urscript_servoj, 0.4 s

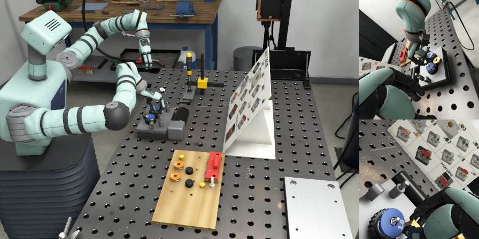R joints 106 31 -71 104 105 -128 147, 514 31 83, 0 -2 -100, 98 -19 1, 7, tips 13 29 104, 18 49 105, 4 49 105. L joints 80 92 -38 110 149 -88 1, 467 248 192, 0 0 -100, -36 93 0, 35, tips 13 -16 104, 18 -63 105, 3 -63 105. Torso joints 150. Camera 640 -1134 814, -2 83 -55, 100 -1 -5
servoj([1.8504, 0.5386, -1.2345, 1.8085, 1.8268, -2.2370, 2.5624]) # right
rq_move(232) # right
set_thumb([0.013, 0.029, 0.104]) # right
set_index([0.018, 0.049, 0.105]) # right
set_middle([0.004, 0.049, 0.105]) # right
servoj([1.3943, 1.6083, -0.6719, 1.9250, 2.6053, -1.5324, 0.0100]) # left
rq_move(145) # left
set_thumb([0.013, -0.016, 0.104]) # left
set_index([0.018, -0.063, 0.105]) # left
set_middle([0.003, -0.063, 0.105]) # left
set_torso([0.150])

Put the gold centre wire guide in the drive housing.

servoj([1.8476, 0.5363, -1.2351, 1.8057, 1.8219, -2.2345, 2.5602]) # right
rq_move(255) # right
set_thumb([0.014, 0.041, 0.100]) # right
set_index([0.017, 0.041, 0.102]) # right
set_middle([0.004, 0.044, 0.103]) # right
set_thumb([0.013, -0.015, 0.104]) # left
